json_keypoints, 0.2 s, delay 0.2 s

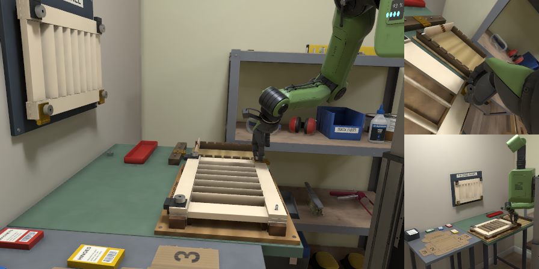R 188 -385 64, -3 1 -100, -37 -93 0, 31, tips 15 24 124, 24 69 125, 6 70 125, -10 41 66. Base. Camera 745 459 364, -37 -90 -23, -93 37 4
{"arm": {"points": [192.2, -386.5, 183.5, 197.9, -361.3, 63.6, 179.1, -408.2, 63.5], "thumb": [15.5, 23.9, 124.0], "index": [24.0, 69.3, 125.5], "middle": [6.4, 69.5, 125.0], "ring": [-10.0, 40.7, 65.7]}, "base": [0.0, 0.0, 0.000]}

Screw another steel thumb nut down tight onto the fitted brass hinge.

{"arm": {"points": [203.3, -391.4, 182.2, 191.3, -360.7, 64.1, 186.3, -410.8, 62.4], "thumb": [15.6, 23.7, 124.7], "index": [24.5, 70.0, 125.5], "middle": [6.1, 69.9, 125.1], "ring": [-10.0, 40.6, 65.0]}}
